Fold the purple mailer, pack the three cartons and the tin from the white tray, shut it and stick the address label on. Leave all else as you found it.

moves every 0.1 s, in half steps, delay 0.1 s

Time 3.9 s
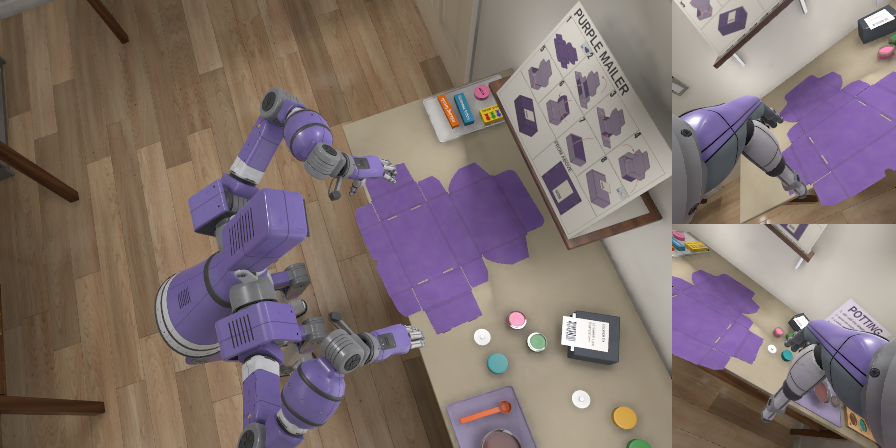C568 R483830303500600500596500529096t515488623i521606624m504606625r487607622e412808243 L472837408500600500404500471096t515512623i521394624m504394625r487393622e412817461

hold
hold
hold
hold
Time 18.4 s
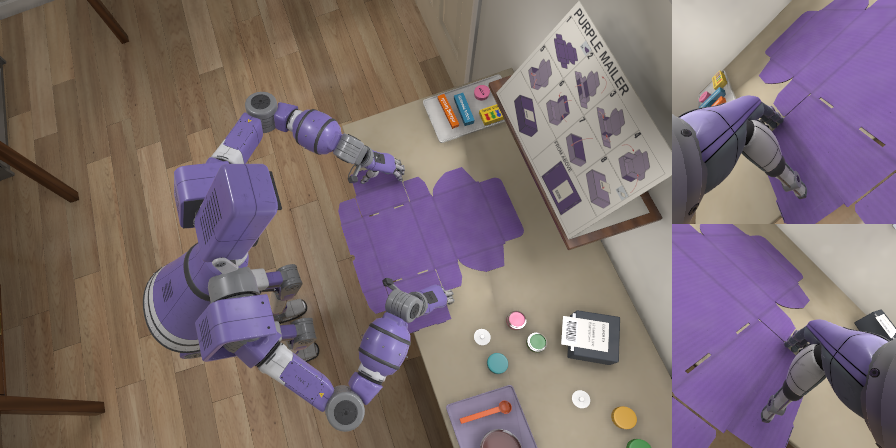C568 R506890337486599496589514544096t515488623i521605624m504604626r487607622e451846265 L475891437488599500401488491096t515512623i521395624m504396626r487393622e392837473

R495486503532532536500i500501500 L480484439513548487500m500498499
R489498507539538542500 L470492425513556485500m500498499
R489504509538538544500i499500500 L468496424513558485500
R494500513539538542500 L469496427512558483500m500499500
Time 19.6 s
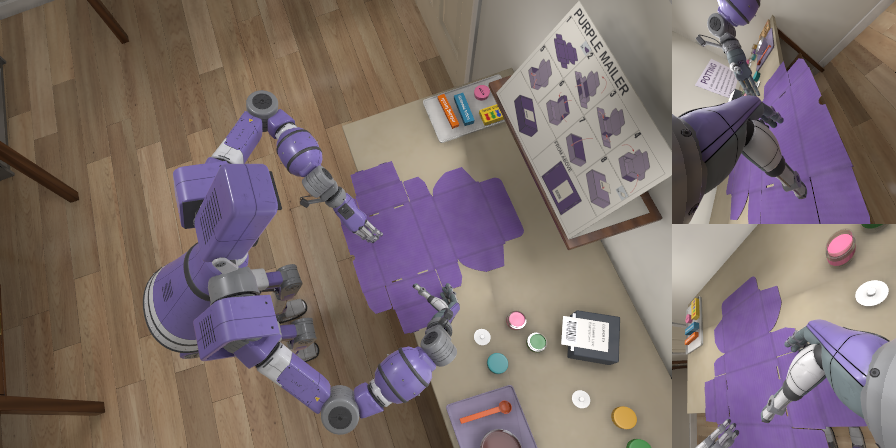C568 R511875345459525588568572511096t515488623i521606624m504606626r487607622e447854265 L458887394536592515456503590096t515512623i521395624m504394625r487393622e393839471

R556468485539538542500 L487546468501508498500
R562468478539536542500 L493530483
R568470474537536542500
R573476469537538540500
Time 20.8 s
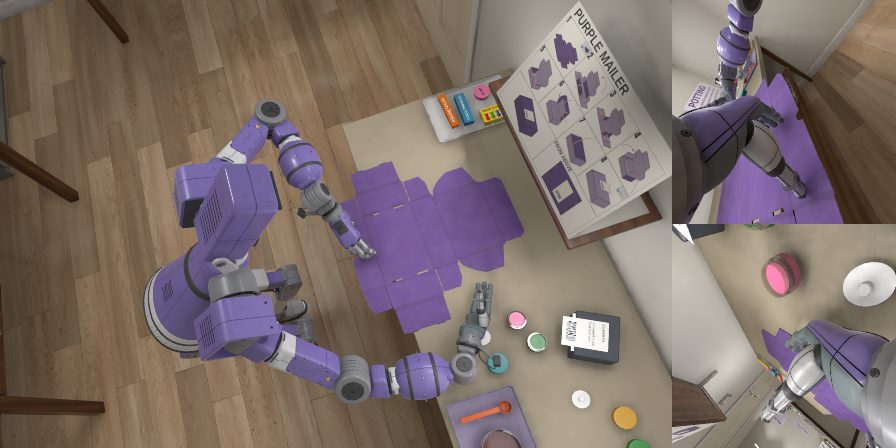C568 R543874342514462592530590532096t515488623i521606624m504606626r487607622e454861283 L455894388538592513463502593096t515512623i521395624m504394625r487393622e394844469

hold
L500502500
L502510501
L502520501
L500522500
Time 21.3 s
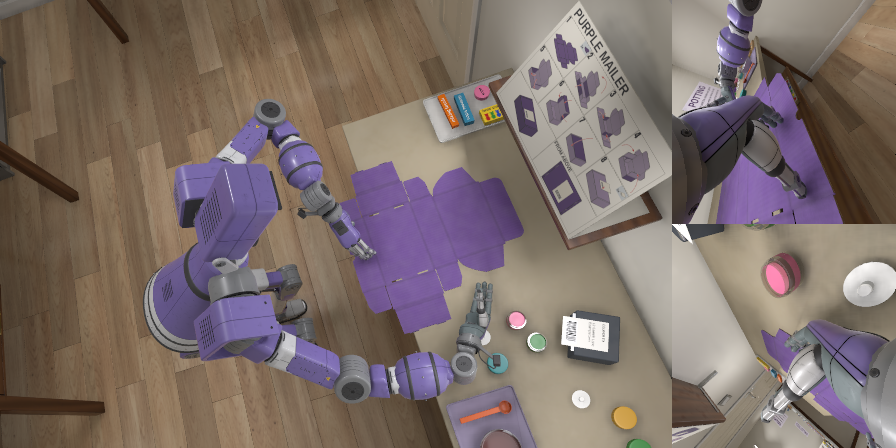C568 R543874341514463592530590532096t515488623i521606624m504606626r487607622e454860283 L455896388538592513463502593096t515512623i521395624m504394625r487393622e394845469

L499522502
L501524503501500498500
L501524503
L502514501
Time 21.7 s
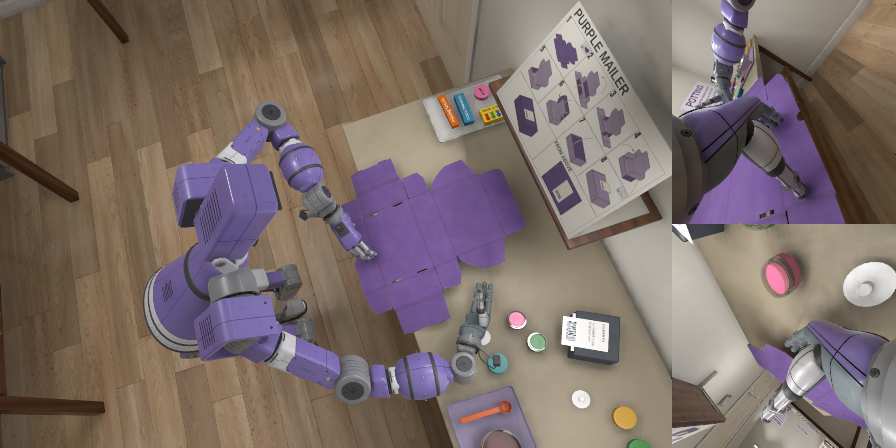C568 R543874341514463592530590532096t515488623i521606624m504606626r487607622e454860283 L455900388539591513463503593096t515512623i521395624m504393625r487393622e392847469

L500506500
hold
hold
R503500524e504498506
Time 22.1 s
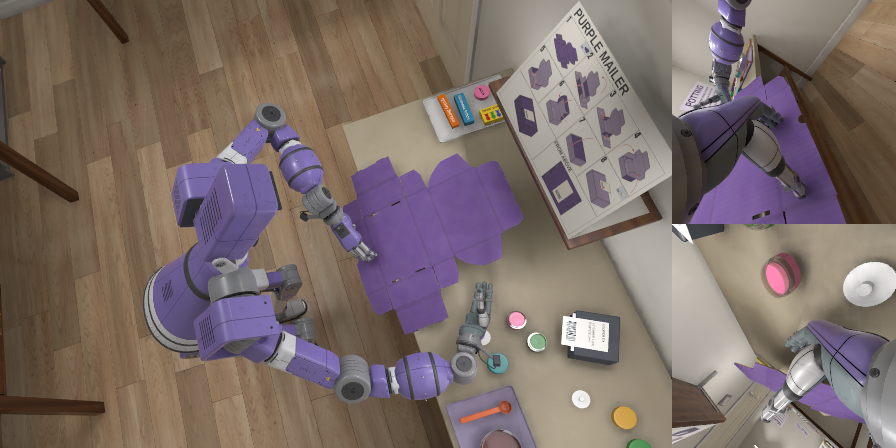C568 R543874341514463592530590532096t515488623i521606624m504606626r487607622e454860282 L455901388539591513463503593096t515512623i521395624m504393625r487393622e392848469

R503500547e507500517
R502500558e506502525
R502502558 Lm500501501
R504502558
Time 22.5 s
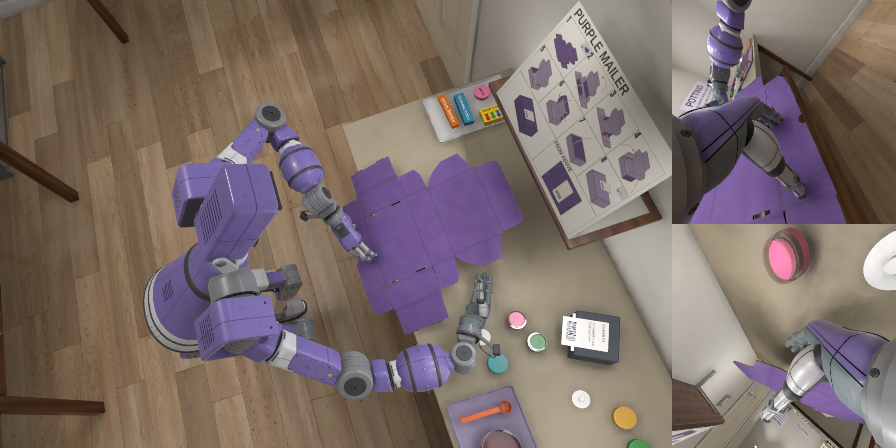C568 R544874351513463592530590532096t515488623i521606624m504606626r487607622e455861287 L455901388539591513463503593096t515512623i521395624m504393625r487393622e392848469

R504502552499502502500
R503500530
R501500511 Lm500502500
hold
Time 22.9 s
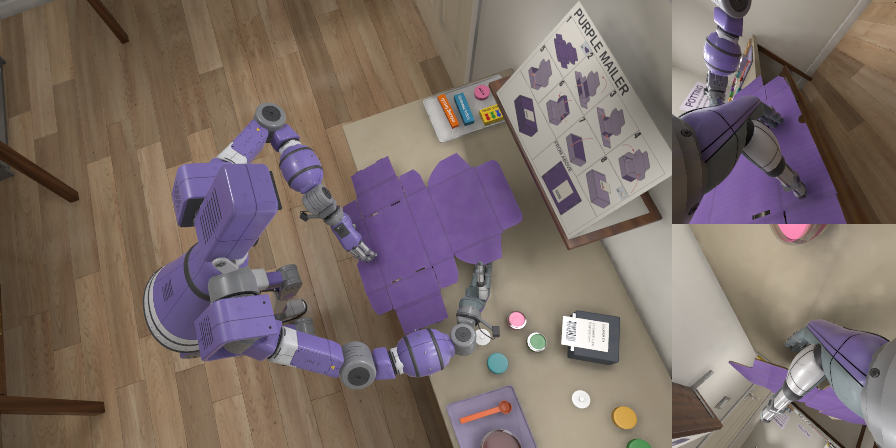C568 R544874360514463592529590532096t515488623i521606624m504606626r487607622e456861291 L455902388539591513463503593096t515512623i521395624m504393626r487393622e392848469

hold
L500484500
L502468501499500502500
L522456505496502511500
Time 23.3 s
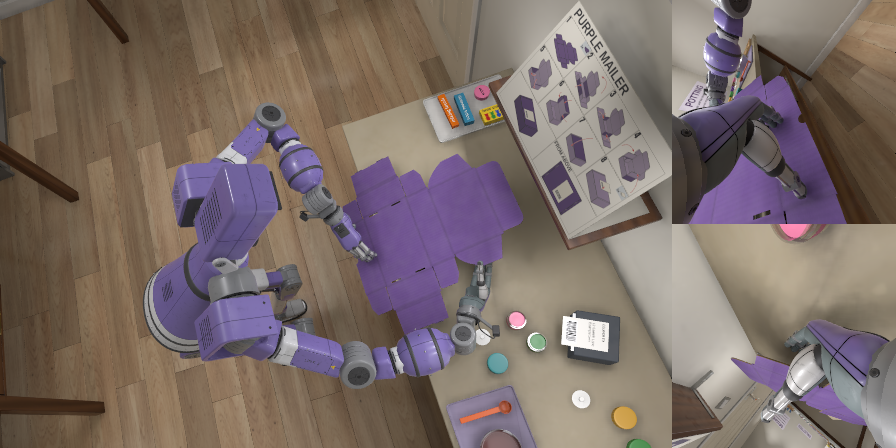C568 R545874360515463592529590532096t515488623i521606624m504606626r487607622e456861291 L455899388539591513463503593096t515512623i521395624m504394625r487393622e393846469

L546452507494504517500m500499500
L568466504500502500500e546470490
L582488500508500477500e540496482
L587500497513500462500e529526476
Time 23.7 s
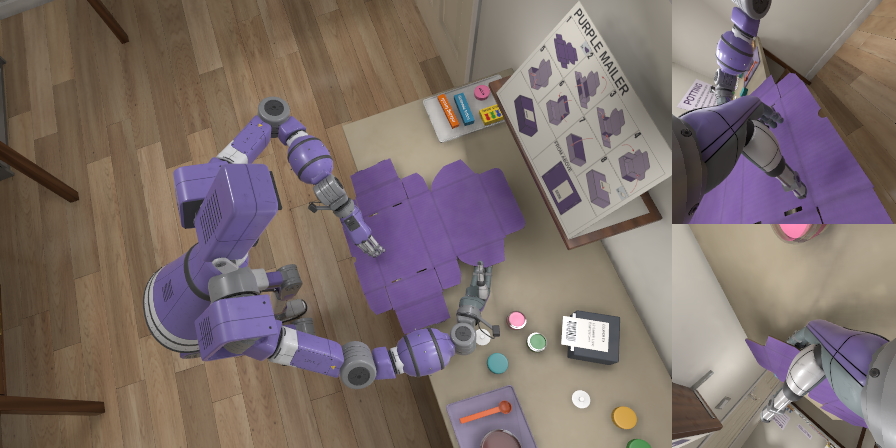C568 R545874360515463592529590532096t515488623i521606624m504606626r487607622e456861291 L467892389537592512464502593096t515512623i521395624m504394626r487393622e402840467

L585506497517498455500e521540473
L568516497514498463500
L547524499509500473500
L521528499505500485500
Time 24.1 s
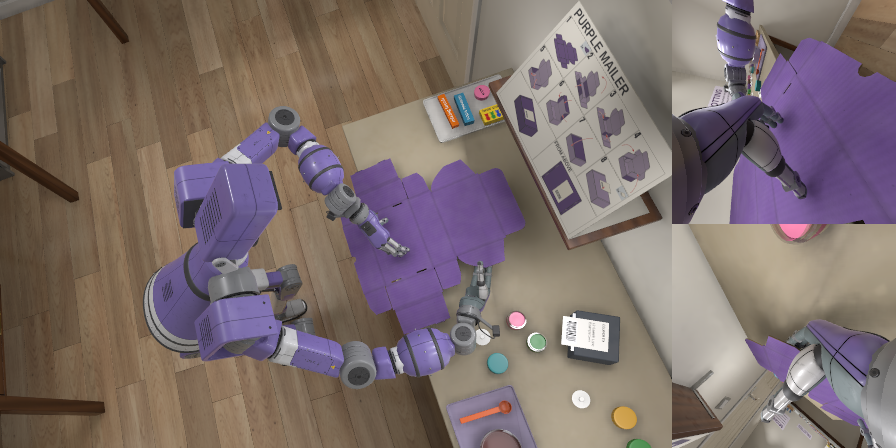C568 R545874360515463592529590532096t515488623i521606624m504607626r487607622e456861291 L484893388560577520464503593096t515512623i521395624m504394625r487393622e405848461

L506528500
L501522503
Rm500498500
Rr500497501 Lt503498501i503501501
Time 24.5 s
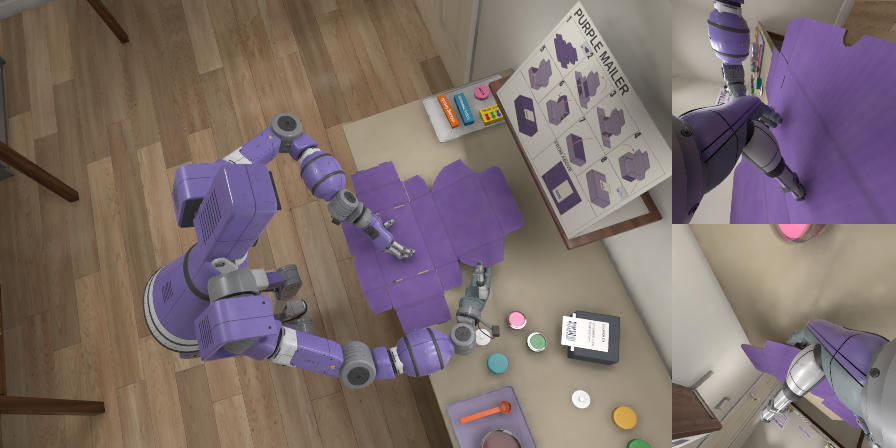C568 R544874360515463592529590531096t515488623i521606624m504608625r487609621e456861291 L486896388564574521465504593096t512514622i519394624m504394625r487393622e405851460

Rm500497500 Lt504498501
R498496499503498497500r500496501 Li504500500
R480486496510490482500m500497500 Lt505497501
R461474491518484466500 Li505500500
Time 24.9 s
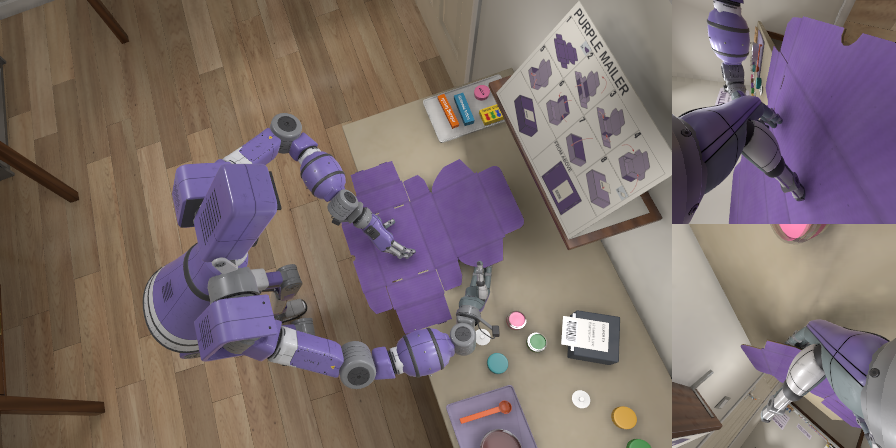C568 R544874360512461591531589533096t515488623i521606624m504607625r487608621e456862291 L486896388564574521464504593096t513514622i519395624m504394625r487393622e405851460

R449468489523480457500m500497500r500496501 Lt506496502
R449468489523478455500
R448468491518476453500m500498501 Lt506495502i504498499
R446468491512476451500r499496502
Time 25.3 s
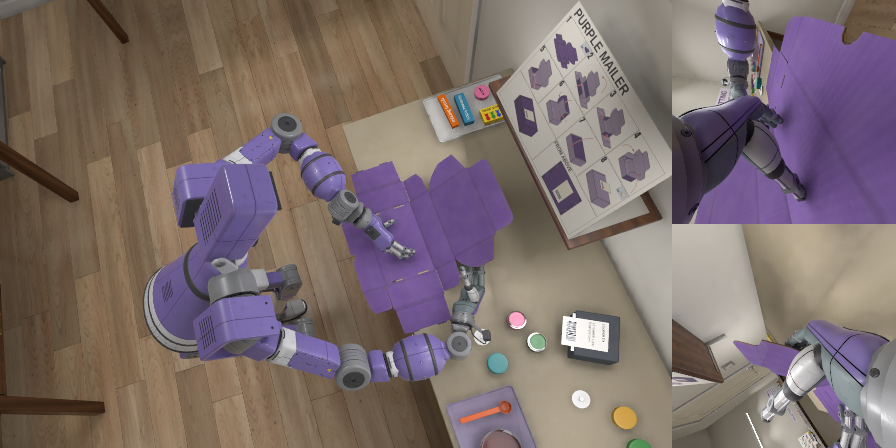C568 R532866357484449585552569551096t515488623i521606624m504606625r489607621e452866291 L486896388564574521465504593096t514514622i520396625m504394625r487393622e405851460

R444468490504478451500 Lt506495502i504498499
R444470490497480451500r498496502 Lt506494502
R442476489495482452500m499500500e492500468
R441486489492484453500r499496501 Lt507494502i504497499
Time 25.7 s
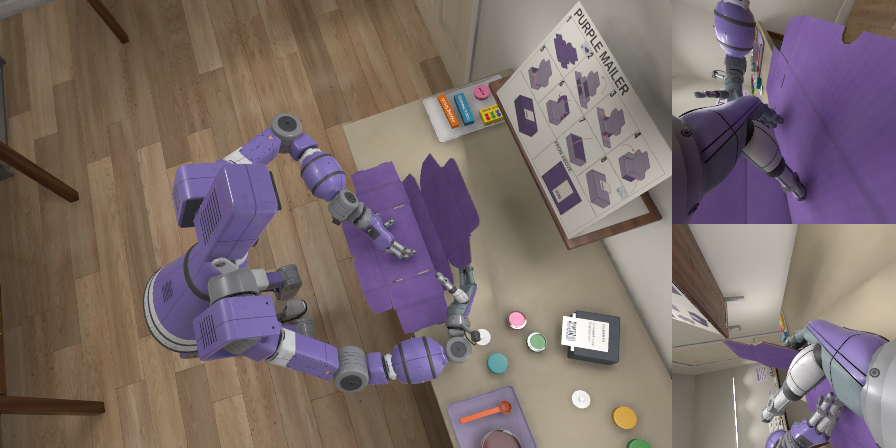C568 R519860355454462580565546560096t515488623i521606624m504605626r487607622e450867286 L486896388564574521465504593096t514514622i521395624m504394625r487393622e405851460

R437492488490484454500m500501500
R438498490489486456500 Lt507494502
R438506490488490458500m500501500 Lt507494502
R438514490486492460500 Lt507494502
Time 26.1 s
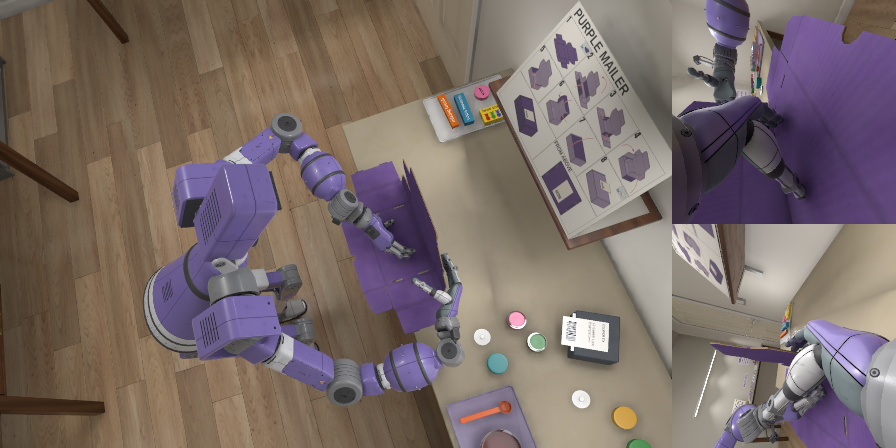C568 R504859353437488577572528563096t515488623i521606624m504605626r488606622e445869278 L486896388564574521464504593096t514513623i521394624m504394625r487393622e405851460

R440522491485492461500r499498500 Lt507493502
R444528492488494460500
R449534494490496461500
R454536493491498463500r499499500 Lt508493502
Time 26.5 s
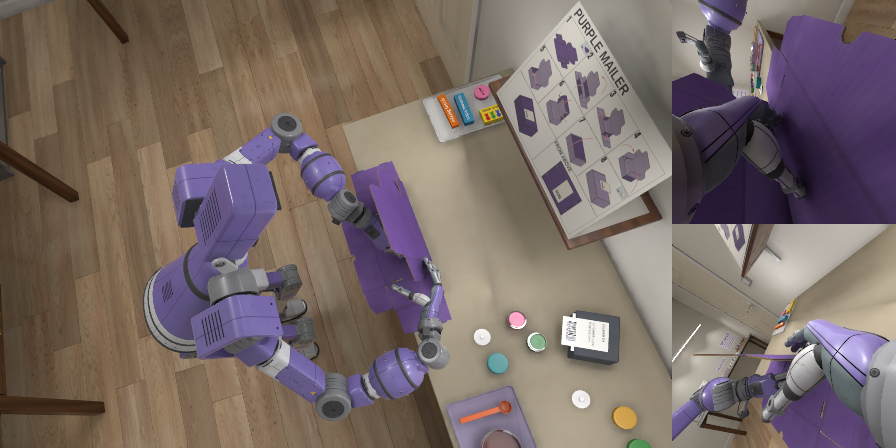C568 R491865351435516574576512564096t515488623i521606624m504606626r488605622e436871269 L486896388564574522464504593096t514513623i521394624m504394625r487393622e405851460

R460538495494500468500
R470536496496500473500r499500500e466506474
R484524499497500484500e482502486
R496510499r498499501 Lt508492502
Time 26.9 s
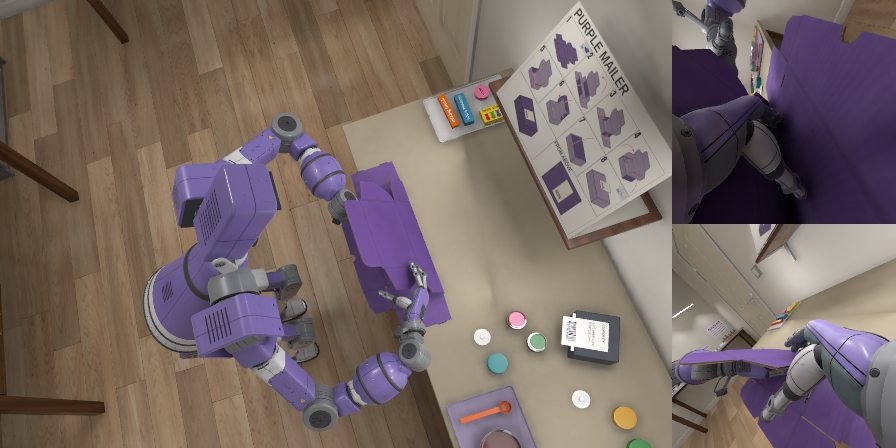C568 R483873350441534573577497564096t515488623i521606624m504606626r489607621e429872264 L486896388564574522464503593096t515513623i521394624m504394625r487393622e405851460

R500504500r497498501 Lt508493502
R506500502500498506500
R530480506504498527500r496496502 Lt508494501
R556456508510500547500 Lt508495501i503499500
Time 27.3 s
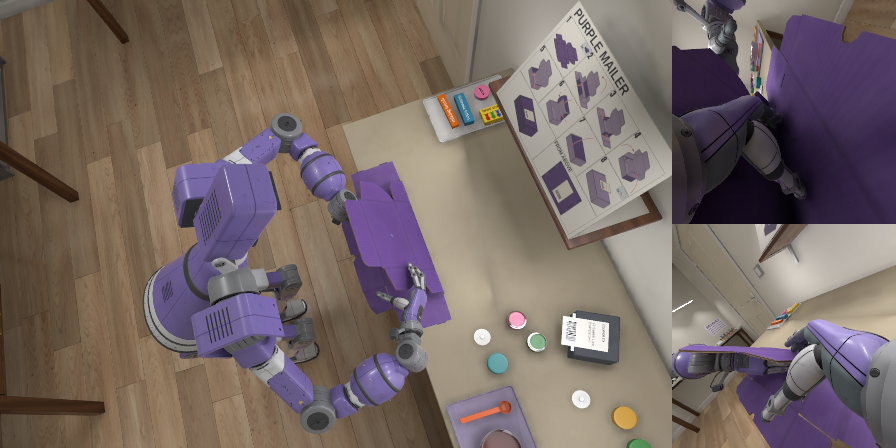C568 R484873350440533573577498564096t515488623i521606624m504606626r488608621e432872266 L486896388564573522464503593096t514512623i521394624m504394625r487393622e405851460

R570450511511502556500 Lt508496501i503500500
R575454510513502557500
R577468510516506554500r501498500
R580482514518510554500r501499500
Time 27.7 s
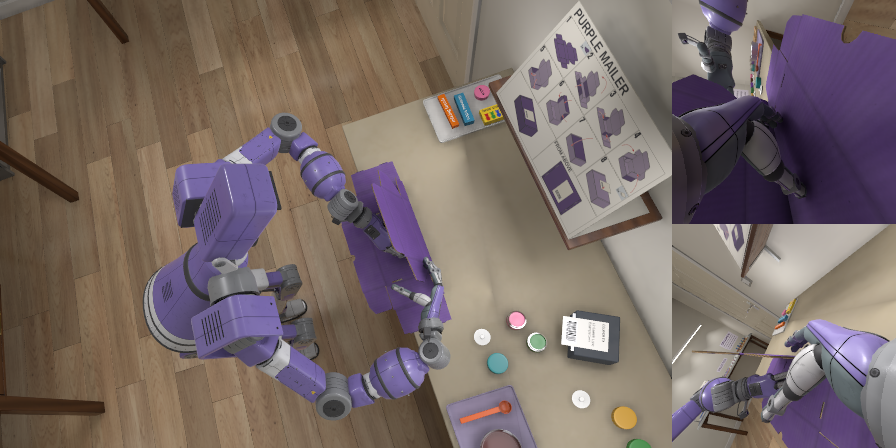C568 R499861352434499575573522565096t515488623i521606624m504606626r485606622e444869277 L486896388564574522464503593096t515512622i521393623m504394625r487393622e405851461

R579494516515512556500r502500500 Lt508496501i503502501
R577506515510516552500
R575522508501520547500 Lt509496501
R571532500493520542500r501501500
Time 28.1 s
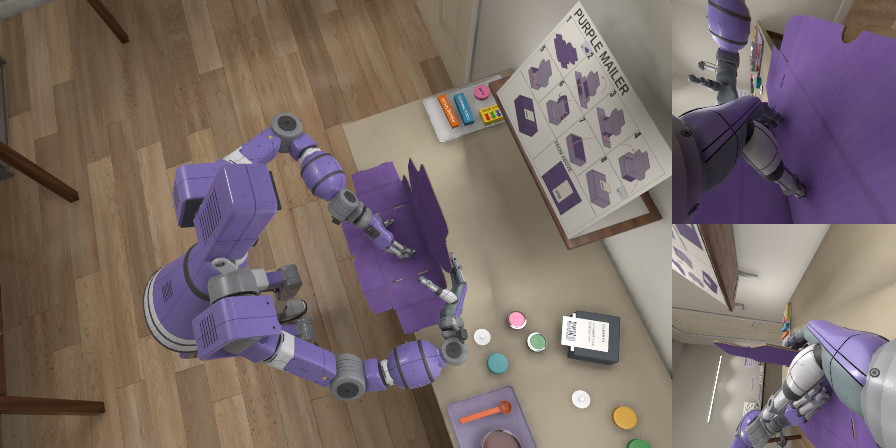C568 R516860354449467579567543561096t515488623i521606624m504606626r487606622e451866287 L486896388564574522464503593096t515512622i522393624m504394625r487393622e405851460

R547522499492512525500r500501499 Li502502501
R518510502 Li502503501
R504502501
R501502498500502500500 Lt508496500
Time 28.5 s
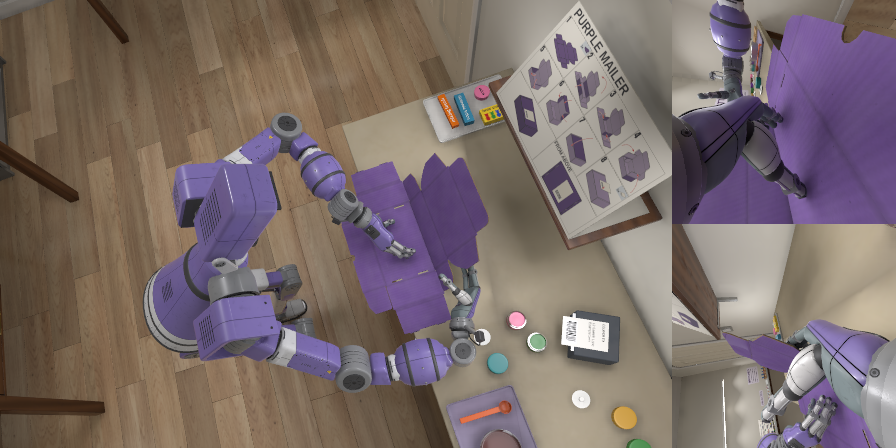C568 R524863354459463584563555555096t515488623i521606624m504606626r487607621e454864289 L486896388564574522465503593096t515512622i521393624m504394625r487393622e405850460

hold
hold
R502500501 Lt505496501i502504502
hold
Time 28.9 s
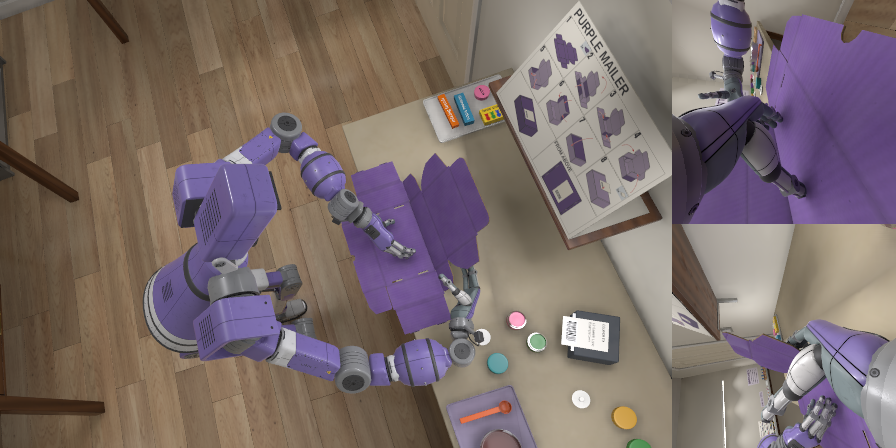C568 R524863354460463584563555554096t515488623i521606624m504606626r487607621e453864289 L486896388564574521465503594096t515512622i521393624m504394625r487393622e405850461

Li502505502
R504502501 Lt505496501
hold
hold
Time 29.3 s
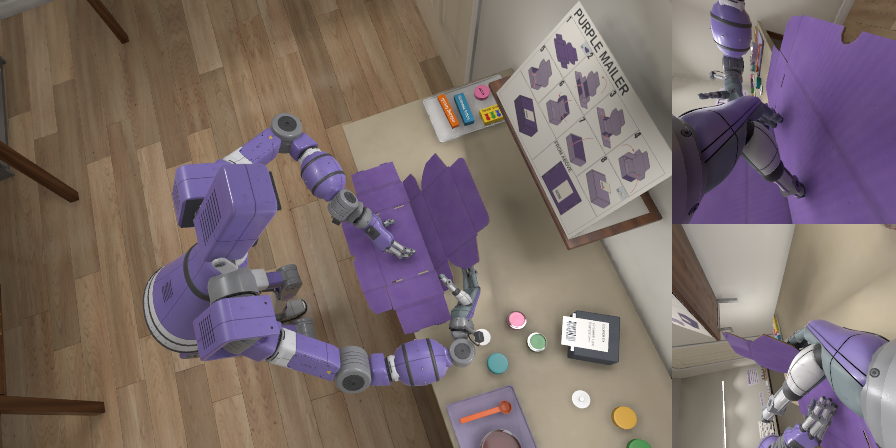C568 R525863354460463584563555554096t515488623i521606624m504606626r487607621e454864289 L486896388564574521465504593096t513511622i521394624m504394625r487393622e405851460

hold
hold
R486524491482514496500
R470548484466528493500e435532403
R458560480458536493500
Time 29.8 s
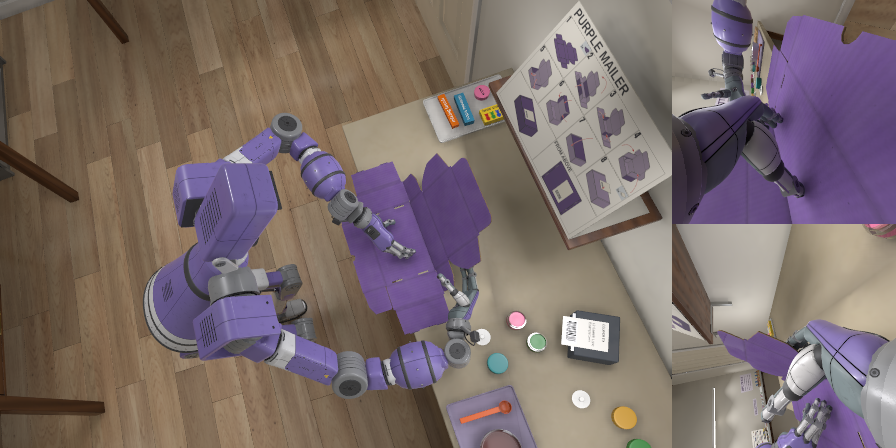C568 R522869353468475591570559540096t515488623i521606624m504606626r487607621e447867279 L486896388564574521465504593096t513511622i521394624m504394625r487393622e405851460

R455568483454538491500
R449542488465532497500 Li503504502
R444502490483522507500
R444478498492518516500
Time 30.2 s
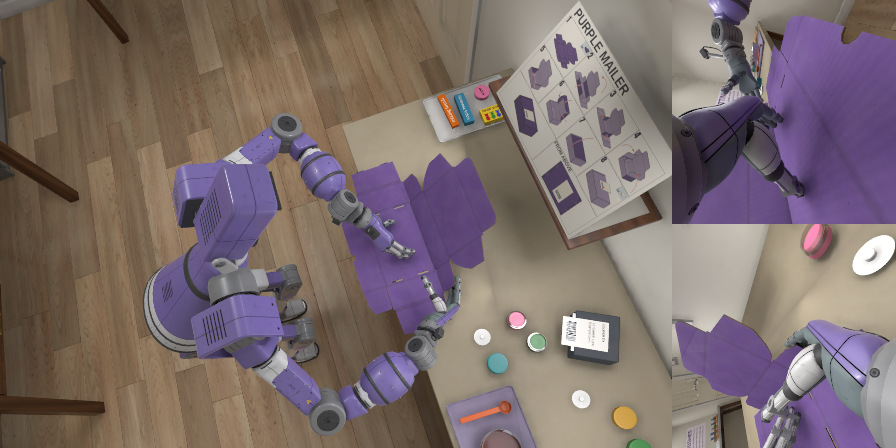C568 R512878350491499600576565507096t515488623i521606624m504606626r487607621e434863259 L486896388564574521465504593096t513511622i521394624m504394625r487393622e405851460

R445474507497518522500
R451478520500522525500r500499501e489472471
R457482534501528528500r500498501e487512500
R467486544502534526500e489546526 Li502505502
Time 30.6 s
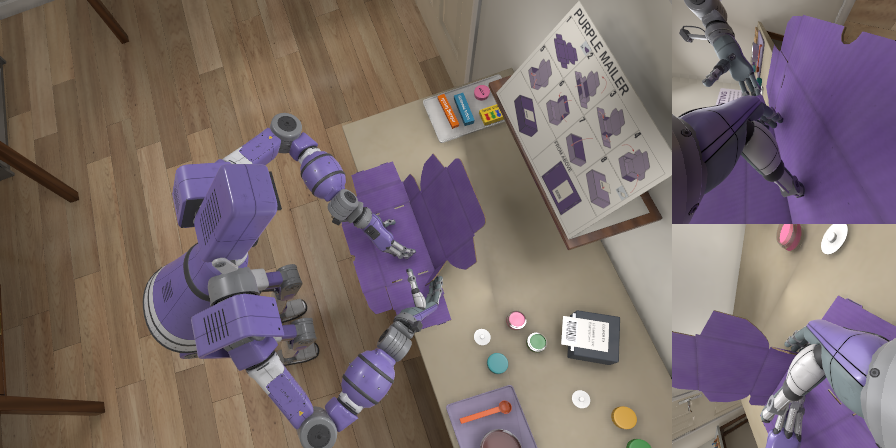C568 R501873354508500600563577494096t515488623i521606624m504606626r488609621e431858253 L486896388564574521465504594096t513511622i521394624m504394625r487393622e405851460

R479494550501538521500
R487500559499540521500r500497501e501590587
R496504562498540518500e501596612
R505508556498536514500r499498501e497582617
